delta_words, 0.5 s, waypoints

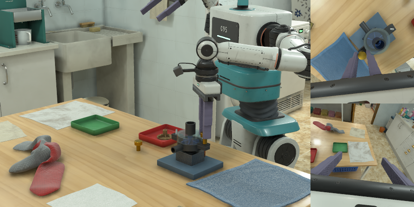R -18 274 2243, -75 54 -38, -50 -10 86, 128. L 147 537 1475, 0 100 0, -20 0 98, 27. Base. Camera 668, 0 29 96, 100 1 0

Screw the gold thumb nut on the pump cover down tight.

R right 0 L down 1 cw 68 close 8 B500500500
